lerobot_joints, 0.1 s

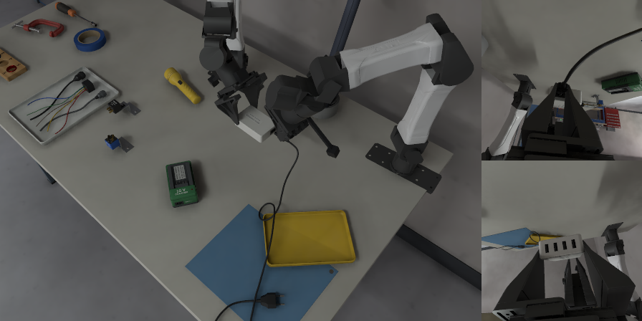R joints 32 -18 124 43 56 -43, 265 -93 931, 8 70 -71, -99 10 -1, 66. L joints 44 -1 106 52 62 -48, 265 34 930, -8 -57 -82, 99 -13 0, 17. Camera 847 389 1713, -46 -40 -79, -63 78 -3
{"right_j1.pos": 31.6, "right_j2.pos": -18.3, "right_j3.pos": 124.2, "right_j4.pos": 42.7, "right_j5.pos": 56.5, "right_j6.pos": -42.9, "right_grip.pos": 87, "left_j1.pos": 43.6, "left_j2.pos": -1.2, "left_j3.pos": 106.4, "left_j4.pos": 52.3, "left_j5.pos": 62.0, "left_j6.pos": -48.3, "left_grip.pos": 22}

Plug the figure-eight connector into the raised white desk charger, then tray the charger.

{"right_j1.pos": 31.6, "right_j2.pos": -18.3, "right_j3.pos": 124.2, "right_j4.pos": 42.7, "right_j5.pos": 56.5, "right_j6.pos": -42.9, "right_grip.pos": 74, "left_j1.pos": 44.5, "left_j2.pos": -1.2, "left_j3.pos": 106.4, "left_j4.pos": 51.3, "left_j5.pos": 62.9, "left_j6.pos": -47.1, "left_grip.pos": 9}
